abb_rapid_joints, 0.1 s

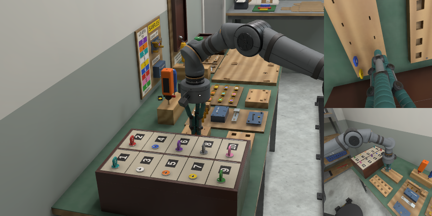R joints -34 59 67 52 -20 72 15, 643 -125 70, 0 0 -100, -86 -50 0, 5. Torso joints 792. Base. Camera 315 1107 755, 31 -85 -41, -95 -32 -6
MoveAbsJ [-33.7,58.9,66.5,52.2,-19.8,71.9,14.6], vmax, fine, tool0;
g_MoveTo 5.4;
Set_torso [791.9];
Set_base [0.0,0.0,0.0];

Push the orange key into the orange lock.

MoveAbsJ [-33.2,57.1,60.4,53.9,-21.8,77.6,13.9], vmax, fine, tool0;
g_MoveTo 0.0;
